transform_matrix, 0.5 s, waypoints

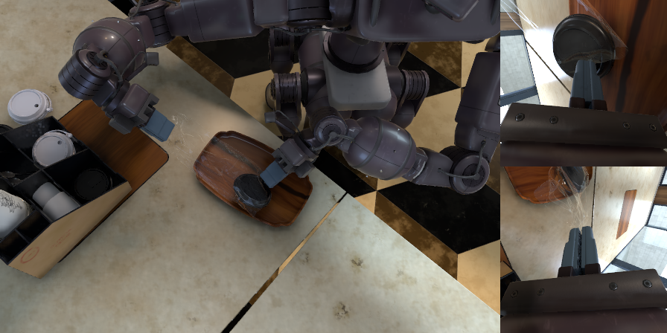R 493 -547 967, 35 72 -60, 26 54 80, 2. L 544 -330 815, 45 -70 -56, -31 46 -83, 0. Camera 901 -450 1760, -38 8 -92, 6 100 6
right matrix: -0.899 0.259 0.352 0.493 0.437 0.536 0.722 -0.547 -0.002 0.803 -0.596 0.967; gripper: 0.002
left matrix: -0.840 -0.310 0.446 0.544 -0.543 0.463 -0.701 -0.330 0.010 -0.830 -0.557 0.815; gripper: 0.000

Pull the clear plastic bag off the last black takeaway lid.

right matrix: -0.900 0.259 0.352 0.495 0.437 0.537 0.722 -0.549 -0.002 0.803 -0.596 0.966; gripper: 0.000
left matrix: -0.840 -0.309 0.445 0.545 -0.542 0.463 -0.702 -0.332 0.011 -0.831 -0.556 0.816
